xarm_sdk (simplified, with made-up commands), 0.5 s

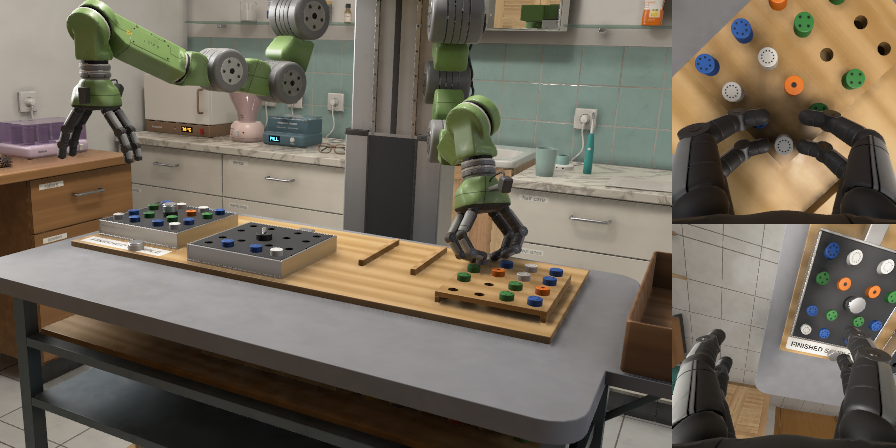R 581 -365 171, 0 0 -100, -26 97 0, 126, tips 18 -74 147, 18 74 147, -18 74 147, -18 -74 147. L 449 413 38, 27 27 -93, 72 -70 0, 27, tips 18 22 131, 18 -22 131, -18 -22 131, -18 22 131. Base. Camera 1613 719 390, -86 -45 -24, -47 88 3
right.set_servo_cartesian([581.1, -364.7, 171.2, 180.0, -0.2, -165.0])
right.set_gripper_position(850)
right.move_thumb(18.4, -73.8, 146.7)
right.move_index(18.4, 73.7, 146.7)
right.move_middle(-18.4, 73.7, 146.7)
right.move_ring(-18.4, -73.7, 146.7)
left.set_servo_cartesian([448.9, 412.9, 38.1, 179.9, -22.2, 45.7])
left.set_gripper_position(185)
left.move_thumb(18.4, 21.8, 130.8)
left.move_index(18.4, -21.7, 130.5)
left.move_middle(-18.4, -22.2, 130.9)
left.move_ring(-18.4, 22.0, 130.6)
base.move(0.0, 0.0, 0.0)

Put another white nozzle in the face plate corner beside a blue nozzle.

right.set_servo_cartesian([580.9, -364.7, 171.1, 180.0, -0.1, -165.0])
left.set_servo_cartesian([449.2, 411.6, 33.5, 179.9, -22.2, 45.8])
left.set_gripper_position(114)
left.move_thumb(18.4, 16.8, 130.9)
left.move_index(18.4, -16.7, 130.5)
left.move_middle(-18.4, -15.8, 130.8)
left.move_ring(-18.4, 16.1, 130.7)
base.move(-0.2, 0.0, 0.0)
